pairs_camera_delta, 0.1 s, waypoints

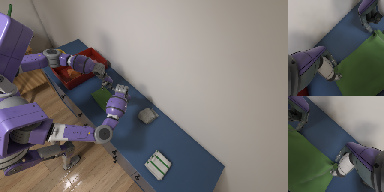R -171 58 1084, -37 72 58, 49 -38 78, 17, tips 15 24 124, 15 70 126, 6 43 74, -10 40 66. L -310 -62 1134, -44 65 61, -67 22 -71, 17, tips 15 -24 124, 15 -70 125, 7 -44 74, -10 -40 66. Base. Camera 1000, 16 -53 -83

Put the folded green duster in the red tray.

R: position x=+7 y=-6 z=-1 rotation rx=+0.5 ry=+0.5 rz=-0.2 grip=-1 thumb thumb_x=+0 thumb_y=+0 thumb_z=+0 index index_x=+0 index_y=+0 index_z=+0 middle middle_x=+0 middle_y=+0 middle_z=+0 ring ring_x=+0 ring_y=+1 ring_z=+0 | L: position x=+6 y=-7 z=+0 rotation rx=+1.0 ry=+1.6 rz=-0.8 grip=+1 thumb thumb_x=+0 thumb_y=+0 thumb_z=+0 index index_x=+0 index_y=+0 index_z=+0 middle middle_x=+0 middle_y=-1 middle_z=+0 ring ring_x=+0 ring_y=+0 ring_z=+0 | base forward=+0 left=+0 turn_left=+0.0
